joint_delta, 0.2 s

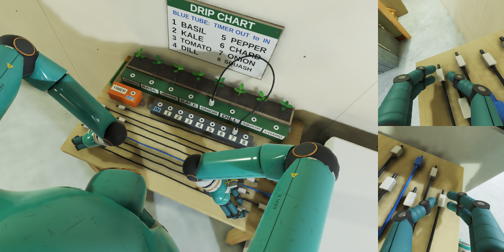R joints 83 33 -115 105 73 -94 -103, 309 -255 744, -3 -70 -71, -92 -25 29, 20, tips 0 -18 146, 12 19 146, -12 18 147. L joints 83 43 -120 109 -115 90 72, 320 330 743, 0 71 -70, 91 -29 -29, 22, tips 0 20 146, 12 -18 147, -12 -19 146. Torso joints 481. Base. Camera 91 -140 1567, 45 15 -88, 38 -92 3

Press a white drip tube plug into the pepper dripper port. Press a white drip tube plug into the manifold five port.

R496497498494497503499492t500506500i500496500m500495500 L497498500495498498500492t500495500i500505500m500505500 B500500500
